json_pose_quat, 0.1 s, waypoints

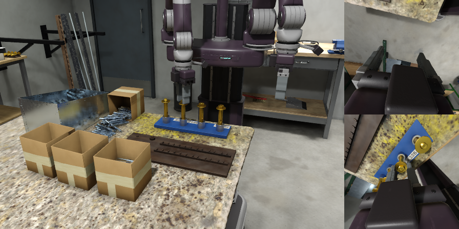R 345 -46 126, 1 0 -100, -62 -78 -1, 29. L 388 305 214, 0 0 -100, -100 0 0, 94. Base. Camera 1328 311 509, -85 -35 -39, -37 93 -2
{"right": {"position": [0.345, -0.046, 0.126], "rotation": [0.003, -0.944, 0.329, -0.003], "gripper": 0.029}, "left": {"position": [0.388, 0.305, 0.214], "rotation": [0.000, -0.709, 0.705, -0.002], "gripper": 0.094}, "base": [0.000, 0.000, 0.000]}

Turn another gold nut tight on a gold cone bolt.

{"right": {"position": [0.345, -0.046, 0.127], "rotation": [0.000, -0.992, -0.128, -0.006]}, "left": {"position": [0.388, 0.305, 0.215]}, "base": [0.000, 0.000, 0.001]}
